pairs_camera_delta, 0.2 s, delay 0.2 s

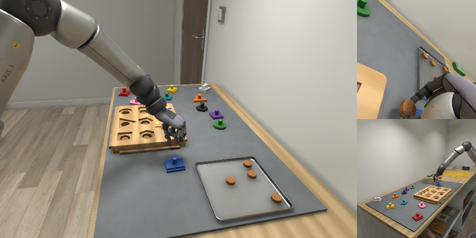R -12 68 672, -2 87 49, 96 16 -25, 12, tips 13 23 104, 13 56 105, 6 38 54, -9 35 48. Base. Camera 1250, 3 -88 -48

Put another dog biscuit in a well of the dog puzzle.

position x=-89 y=-36 z=+59 rotation rx=+0.0 ry=-0.2 rz=+0.2 grip=-12 thumb thumb_x=+1 thumb_y=+8 thumb_z=-2 index index_x=+1 index_y=-8 index_z=-2 middle middle_x=+0 middle_y=+0 middle_z=+0 | base forward=+0 left=+0 turn_left=+0.0
